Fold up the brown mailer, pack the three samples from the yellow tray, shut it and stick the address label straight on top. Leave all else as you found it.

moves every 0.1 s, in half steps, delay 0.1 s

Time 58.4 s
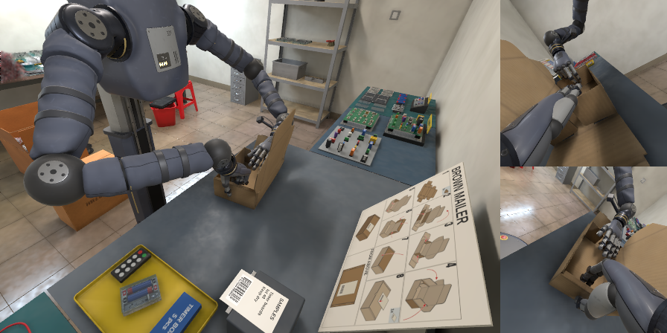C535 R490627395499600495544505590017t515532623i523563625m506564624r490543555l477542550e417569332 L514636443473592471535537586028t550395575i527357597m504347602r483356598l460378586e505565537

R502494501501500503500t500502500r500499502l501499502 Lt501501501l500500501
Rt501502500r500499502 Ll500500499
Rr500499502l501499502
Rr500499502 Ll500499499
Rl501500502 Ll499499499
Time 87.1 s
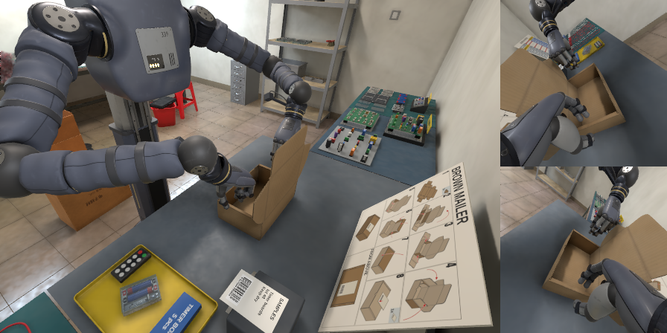C535 R493608363500600500568500573030t515525624i524570625m506569625r490540566l478539560e401564330 L528607417500600500539500592030t515475625i524431626m506430625r490460566l478461560e525557516

R500500500 L500502500
R500502500
hold
L500502500
R498500499
hold
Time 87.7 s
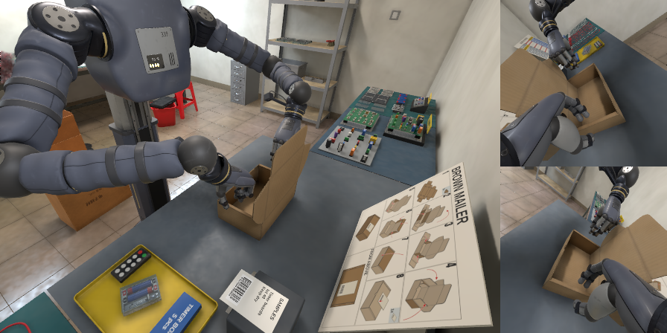C535 R493608363500600500568500573030t515525624i524570625m506569625r490540566l478539560e401564330 L528608417500600500539500592030t515475625i524431626m506430625r490460566l478461560e525557516

Rt500498500i500501500m500502500 Lt500501500
R500502500500506500500t500490500i500510500m500510500 L503500507501496503500t500509500i500491500m500492501
R498502499500514500500t500485500i500515500m500515500e491494496 L509500515503490507500t500510500i500490500m500490501
R496500495500522500500 L517500525502482511500m500492500
R494500494500530500500 L525500535502476518500
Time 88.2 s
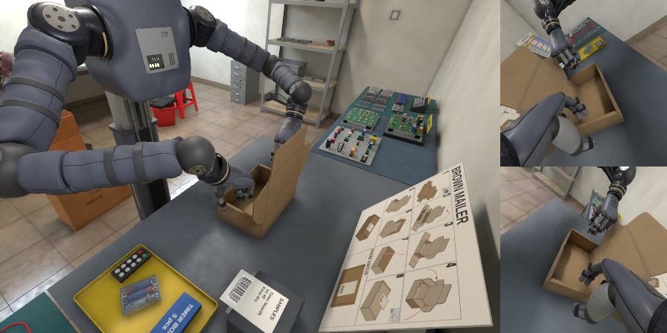C535 R492608362500600500572500570047t515516624i524579625m506579625r490540566l478539560e400563329 L529608419497600501536500593043t515482625i524424626m506424626r490460566l478461560e524557517

R493502496500536500500 L527502542503472521500
R494500494499538497500 L527502542504470519500
R494500494499536497500 L523500537503470521500
R493502493500536500500 L521500533501472520500
R493502493500536500500 L518500527500472519500
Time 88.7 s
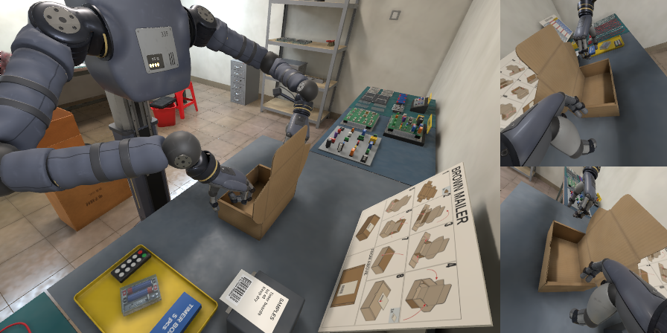C535 R491608361501600500590499543060t515509624i524585625m506585625r490540566l478539560e393563329 L535608429479598500510502599049t515485625i524421626m506421625r490460566l478461560e522555526

R494502494501536498500 L513502520497470519500
R494502494501538498500 L509500515494470520500
R493502493500538500500 L506500513493470517500
R493502493498536499500 L505500511493470517500
R494502491498536499500 L504500508493470517500
